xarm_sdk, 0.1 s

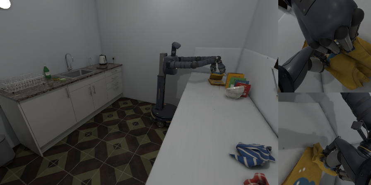R 622 91 1032, 29 7 -95, -24 97 0, 2, tips 16 32 124, 21 49 125, 4 49 127, -12 44 121, -28 49 110. L 732 114 1031, 35 8 -93, -23 97 0, 0, tips 21 -40 124, 22 -56 127, 7 -51 126, -12 -47 122, -27 -49 110. Base. Camera 604 -1993 1525, -46 79 -41, 86 50 -1
right.set_servo_cartesian([622.1, 90.7, 1031.5, -179.9, 17.4, -166.2])
right.set_gripper_position(19)
right.move_thumb(15.9, 32.2, 124.2)
right.move_index(21.1, 49.5, 125.4)
right.move_middle(4.2, 49.3, 126.9)
right.move_ring(-12.2, 44.2, 120.6)
right.move_little(-28.0, 48.6, 109.6)
left.set_servo_cartesian([732.2, 113.7, 1031.1, -179.9, 21.0, -166.5])
left.set_gripper_position(0)
left.move_thumb(20.5, -40.2, 123.7)
left.move_index(22.0, -55.9, 127.0)
left.move_middle(6.5, -50.6, 126.0)
left.move_ring(-12.3, -47.1, 121.8)
left.move_little(-27.2, -49.3, 109.6)
base.move(0.0, 0.0, 0.0)

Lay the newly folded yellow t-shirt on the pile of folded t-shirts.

right.set_servo_cartesian([624.9, 80.4, 1020.3, -179.8, 17.4, -166.2])
right.set_gripper_position(0)
right.move_thumb(20.1, 71.6, 104.3)
right.move_index(17.7, 26.0, 112.9)
right.move_middle(5.4, 36.2, 119.2)
right.move_ring(-10.9, 41.9, 119.2)
right.move_little(-28.0, 48.5, 109.6)
left.set_servo_cartesian([734.3, 104.0, 1018.9, -179.9, 21.7, -166.6])
left.set_gripper_position(1)
left.move_thumb(20.7, -77.2, 102.2)
left.move_index(18.6, -29.7, 114.2)
left.move_middle(5.0, -39.0, 119.1)
left.move_ring(-12.2, -47.0, 121.7)
left.move_little(-27.1, -49.3, 109.6)
